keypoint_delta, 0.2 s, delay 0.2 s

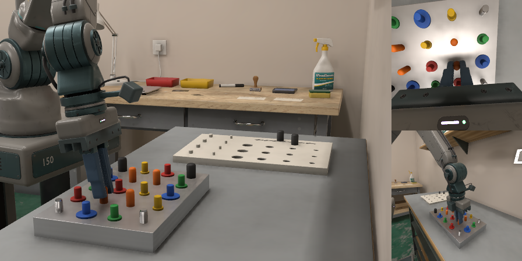R -147 261 757, 17 98 -6, -31 0 -95, 12. Camera 315, 0 22 98, 100 0 0

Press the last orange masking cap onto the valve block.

R501499500495500489502500511
